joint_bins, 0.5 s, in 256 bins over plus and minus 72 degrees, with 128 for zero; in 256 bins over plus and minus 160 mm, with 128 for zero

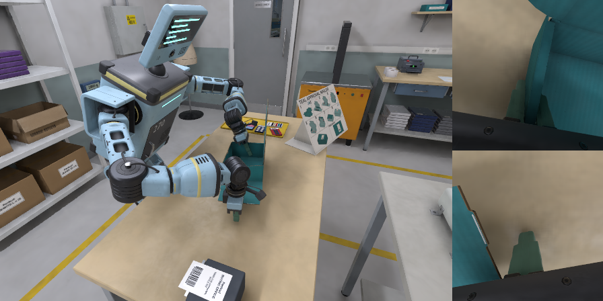R joints 103 50 -86 91 -99 83 -147, 543 -314 18, 0 0 -100, 12 -99 0, 0. L joints 106 39 -98 118 -133 73 -83, 505 125 26, 46 -8 -88, 13 -98 16, 9. Torso joints 397. Base. Camera 690 -885 650, -26 82 -51, 96 29 -2

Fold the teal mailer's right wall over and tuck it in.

128 125 128 130 127 129 133 0 129 126 127 127 130 131 127 0 128 128 128 128
